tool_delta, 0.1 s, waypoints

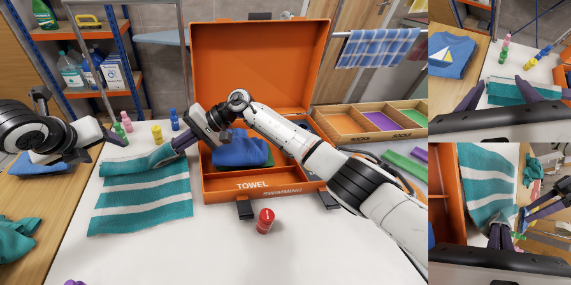R -139 411 414, -81 59 -9, -59 -80 7, 3. L -301 377 385, -4 79 61, 89 -25 39, 88. Base. Head -5 42. Camera 1268, 0 67 74, 100 0 0

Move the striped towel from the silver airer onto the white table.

R500500500500500500498 L494508504500506505504 B500500500 E503498
